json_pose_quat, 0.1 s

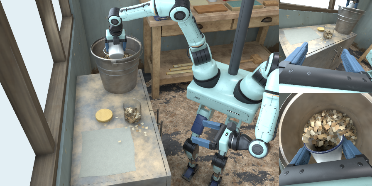R 193 -564 1050, -20 -27 -94, -70 71 -6, 81. L 401 53 960, 3 -98 -21, -100 -3 0, 94. Camera 1086 274 1748, -61 -47 -64, -59 81 -3
{"right": {"position": [0.193, -0.564, 1.050], "rotation": [0.144, 0.370, -0.913, 0.090], "gripper": 0.081}, "left": {"position": [0.401, 0.053, 0.960], "rotation": [0.436, 0.558, -0.541, 0.454], "gripper": 0.094}}

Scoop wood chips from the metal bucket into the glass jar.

{"right": {"position": [0.192, -0.556, 1.064], "rotation": [0.061, 0.388, -0.916, 0.084], "gripper": 0.071}}
